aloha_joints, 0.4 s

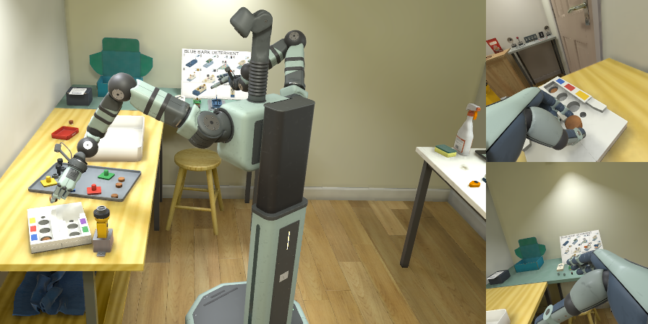R joints 152 32 40 140 68 49 84, 521 -207 312, 80 42 -42, 54 -82 20, 81, tips 13 -10 103, 18 89 104, 3 90 105, -11 90 102. L joints 133 41 -11 98 61 2 102, 337 634 76, 30 45 -84, 83 -55 0, 12, tips 14 -22 105, 13 -55 105, 6 -37 56, -8 -35 49. Torso joints 685. Base. Camera -1135 1197 911, 65 -63 -41, -67 -74 7
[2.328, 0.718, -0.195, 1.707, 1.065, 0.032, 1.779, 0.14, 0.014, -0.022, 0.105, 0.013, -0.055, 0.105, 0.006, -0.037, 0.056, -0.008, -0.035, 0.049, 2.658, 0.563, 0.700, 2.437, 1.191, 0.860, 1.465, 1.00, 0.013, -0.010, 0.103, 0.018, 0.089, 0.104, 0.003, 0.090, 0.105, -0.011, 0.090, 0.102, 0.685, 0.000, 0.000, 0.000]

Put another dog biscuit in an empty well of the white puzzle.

[2.458, 0.849, -0.406, 1.689, 1.015, 0.080, 1.714, 0.00, 0.015, -0.028, 0.104, 0.013, -0.049, 0.105, 0.005, -0.037, 0.056, -0.008, -0.035, 0.049, 2.657, 0.564, 0.700, 2.435, 1.189, 0.860, 1.462, 1.00, 0.013, -0.010, 0.103, 0.018, 0.089, 0.104, 0.003, 0.090, 0.105, -0.011, 0.090, 0.102, 0.685, 0.000, 0.000, 0.000]
